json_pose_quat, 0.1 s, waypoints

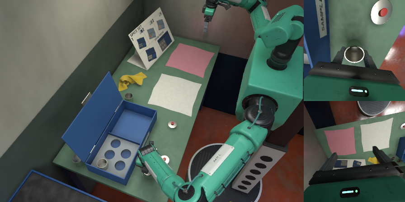R 413 -404 1288, 0 0 -100, 0 100 0, 110. L 469 424 900, -1 1 -100, -100 0 1, 55. Base. Camera 261 881 2135, 23 -58 -78, -93 -36 -1
{"right": {"position": [0.413, -0.404, 1.288], "rotation": [0.001, 0.000, -1.000, -0.001], "gripper": 0.110}, "left": {"position": [0.469, 0.424, 0.900], "rotation": [0.000, 0.706, -0.708, -0.004], "gripper": 0.055}, "base": [0.000, 0.000, 0.000]}

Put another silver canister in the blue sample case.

{"right": {"position": [0.413, -0.405, 1.288]}, "left": {"position": [0.469, 0.424, 0.930], "rotation": [0.001, 0.705, -0.709, -0.004], "gripper": 0.049}}
